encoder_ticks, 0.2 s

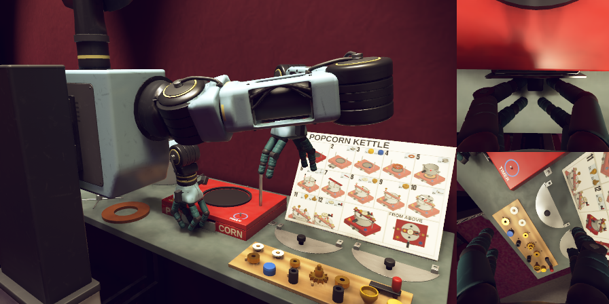R joints 120 75 -112 126 100 -91 80, 380 -283 1052, -1 0 -100, 86 -50 -1, 112, tips 19 -66 131, 19 66 131, -19 66 131, -19 -66 131. L joints 71 19 -104 113 -118 80 9, 320 0 845, 7 0 -100, 0 -100 0, 27, tips 19 27 130, 19 -16 128, -19 -16 128, -19 15 128. Torso joints 738. Base. Camera -364 -626 1301, 79 56 -25, 57 -82 -1
3409,2901,769,3478,3183,1014,2953,112,19,-66,131,19,66,131,-19,66,131,-19,-66,131,2859,2259,865,3330,700,2959,2154,27,19,27,130,19,-16,128,-19,-16,128,-19,15,128,738,0,0,2048

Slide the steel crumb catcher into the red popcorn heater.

3409,2901,768,3478,3183,1014,2952,112,19,-66,131,19,66,131,-19,66,131,-19,-66,131,2863,2260,870,3313,707,2953,2135,54,19,36,131,19,-39,131,-19,-37,131,-19,36,131,738,0,0,2048
